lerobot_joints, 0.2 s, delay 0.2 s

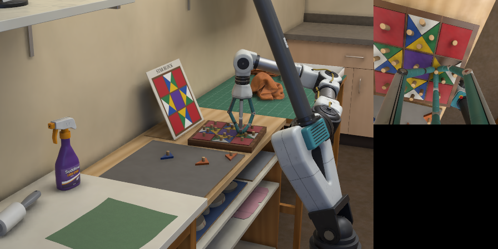R joints 136 76 -93 104 -81 105 34, 549 -372 800, 0 0 -100, -100 8 0, 8, tips 0 -9 198, 10 5 199, -9 6 198. Torso joints 73. Base. Camera -509 1644 1590, 52 -79 -32, -84 -55 0
{"j1.pos": 136.3, "j2.pos": 75.6, "j3.pos": -93.4, "j4.pos": 104.2, "j5.pos": -80.8, "j6.pos": 105.2, "j7.pos": 34.0, "grip.pos": 5, "thumb_x.pos": 0.0, "thumb_y.pos": -9.4, "thumb_z.pos": 198.2, "index_x.pos": 9.7, "index_y.pos": 5.5, "index_z.pos": 198.6, "middle_x.pos": -8.9, "middle_y.pos": 5.6, "middle_z.pos": 198.4, "t1.pos": 72.8, "forward.pos": 0.0, "left.pos": 0.0, "turn_left.pos": 0.0}

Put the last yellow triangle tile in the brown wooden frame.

{"j1.pos": 137.0, "j2.pos": 75.1, "j3.pos": -92.8, "j4.pos": 103.6, "j5.pos": -80.3, "j6.pos": 106.4, "j7.pos": 34.4, "grip.pos": 11, "thumb_x.pos": 0.0, "thumb_y.pos": -16.8, "thumb_z.pos": 198.3, "index_x.pos": 16.1, "index_y.pos": 9.3, "index_z.pos": 198.8, "middle_x.pos": -15.1, "middle_y.pos": 9.2, "middle_z.pos": 198.6, "t1.pos": 72.8, "forward.pos": 0.0, "left.pos": 0.0, "turn_left.pos": 0.0}
